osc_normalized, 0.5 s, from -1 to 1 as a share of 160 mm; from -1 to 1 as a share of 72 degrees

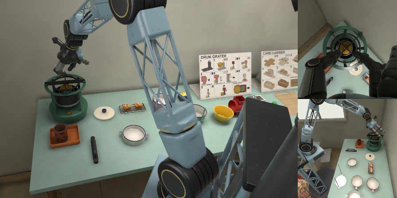R 767 -394 1073, 41 -17 -90, -19 -98 10, 34, tips 0 -30 176, 30 122 159, 0 27 178, -30 120 161. Base. Camera 100 450 1695, 20 -77 -60, -94 -32 10

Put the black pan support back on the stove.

[-0.257, 0.106, 0.311, 0.000, 0.000, 0.000, 0.56, 0.000, 0.000, 0.000, 0.000, 0.005, -0.006, 0.000, 0.000, 0.000, 0.000, 0.028, -0.023, 0.000, 0.000, 0.000]
